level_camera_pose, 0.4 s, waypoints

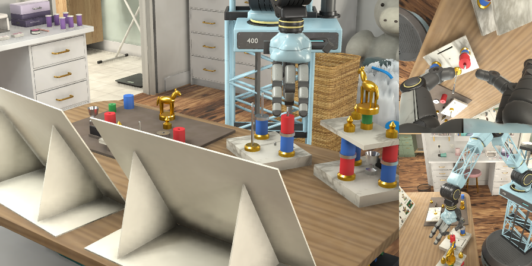R 213 489 1583, -1 100 -1, -10 -1 -99, 41, tips 0 -33 158, 30 124 157, 0 31 160, -30 124 157. Camera 659, -1 34 94, 100 2 0
R553622646499600499490499401041t500500500i500500500m500500500r500500500

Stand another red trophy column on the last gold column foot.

R544614651500600499489499401042m500501500
